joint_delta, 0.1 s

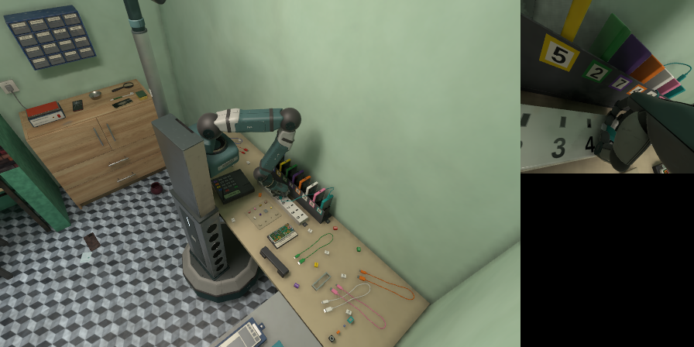R joints 44 77 128 -63 0, 312 -222 27, 1 0 -100, 72 -70 1, 3, tips 18 34 106, 21 60 107, 7 43 68. Torso joints 806. Base. Camera -452 -838 1249, 48 49 -73, 73 -69 1

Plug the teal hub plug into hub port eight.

R501504496504505497t501515492i500484491m500500497 B500500500
